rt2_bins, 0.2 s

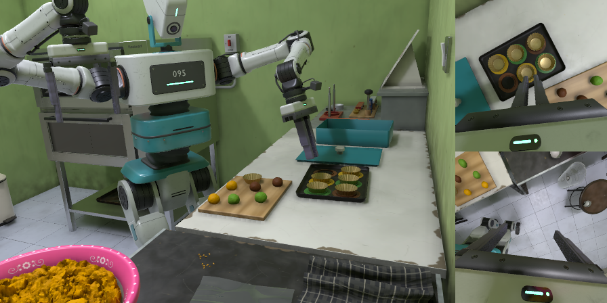R 358 -362 293, 0 0 -100, 0 -100 0, 128. L 537 223 94, 29 7 -96, 25 -97 0, 14. Base. Camera 1327 -592 438, -81 52 -28, 56 83 -7

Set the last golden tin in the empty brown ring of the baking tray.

0 128 128 128 128 128 128 0 108 102 138 128 128 128 227 128 128 128
